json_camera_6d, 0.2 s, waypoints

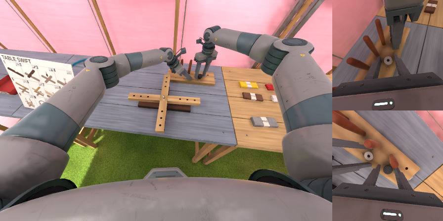R 238 -246 810, 0 56 83, 93 -31 21, 54. L 156 -247 817, 62 21 76, 37 77 -52, 48. Base. Camera 586, 0 -56 -83
{"right": {"position": [0.238, -0.246, 0.810], "rotation": [-0.378, -0.769, 0.515, 0.926, -0.315, 0.210], "gripper": 0.054}, "left": {"position": [0.156, -0.247, 0.817], "rotation": [0.688, -0.605, -0.401, 0.375, 0.769, -0.518], "gripper": 0.048}, "base": [0.000, 0.000, 0.000]}

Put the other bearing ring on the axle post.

{"right": {"position": [0.238, -0.246, 0.809], "rotation": [-0.378, -0.770, 0.514, 0.926, -0.315, 0.210], "gripper": 0.014}, "left": {"position": [0.156, -0.247, 0.816], "rotation": [0.688, -0.605, -0.400, 0.375, 0.769, -0.518], "gripper": 0.008}, "base": [0.000, 0.000, 0.000]}
